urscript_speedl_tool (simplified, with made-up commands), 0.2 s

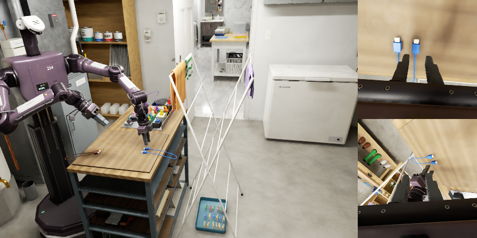R -418 593 1226, 67 74 3, -60 51 62, 29. L -221 784 1342, 8 100 -2, 22 0 98, 29. Base. Camera 848, -2 43 90, 100 4 0

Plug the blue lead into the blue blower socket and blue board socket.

right: speedl(in_tool([0.000, 0.000, 0.000, 0.00, 0.00, 0.00]), a=5)
right: rq_move(188)
left: speedl(in_tool([0.020, -0.013, 0.081, 0.00, 0.00, 0.00]), a=5)
left: rq_move(188)
set_base([0.000, 0.000, 0.00])
